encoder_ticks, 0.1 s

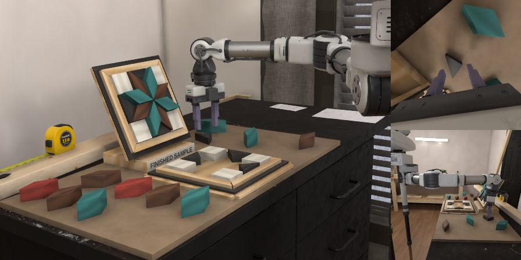R joints 56 95 -91 75 -85 91 -141, 820 -193 70, 0 0 -100, -34 -94 0, 51. Torso joints 687. Base. Camera -95 1076 460, 58 -77 -25, -80 -59 -4
2685,3134,1012,2904,1086,3078,445,51,687,0,0,2048

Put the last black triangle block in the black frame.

2685,3116,998,2908,1072,3059,442,51,687,0,0,2048
